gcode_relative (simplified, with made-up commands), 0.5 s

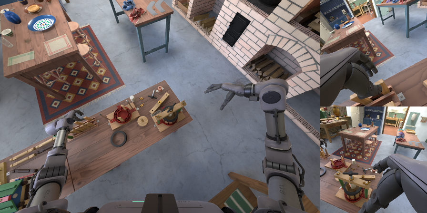R 461 -291 458, -26 42 -87, 86 52 0, 96, tips 15 -12 123, 26 105 124, 5 106 125, -16 106 122, -40 102 103. L 451 630 149, 12 -18 -98, -88 -48 -1, 29, tips 15 -24 125, 22 -69 125, 5 -69 125, -11 -40 66, -27 -37 59. Base. Head 0 69. Camera 216 0 981, 36 0 -93, 0 -100 0

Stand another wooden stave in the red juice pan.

T2 G91 G1 X-0.1 Y0.4 Z-5.2 A-0.1 B0.0 C0.4 S28.4
T2 M100 (thumb) 0.0 -2.0 0.0
T2 M100 (index) 0.0 1.2 0.0
